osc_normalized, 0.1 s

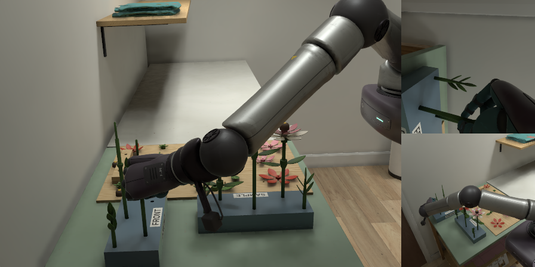R 693 295 135, 23 -77 -59, 97 26 3, 0, tips 17 37 124, 17 55 126, 6 45 63, -10 43 55, -22 42 50. Base. Camera 572 1075 532, 0 -94 -33, -100 1 -4

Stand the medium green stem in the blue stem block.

[0.001, 0.000, -0.014, 0.000, 0.000, 0.000, 1.00, 0.000, 0.000, 0.000, 0.000, 0.000, 0.000, 0.000, 0.000, 0.000, 0.000, 0.000, 0.000, 0.000, 0.000, 0.000, 0.000, 0.000, 0.000]
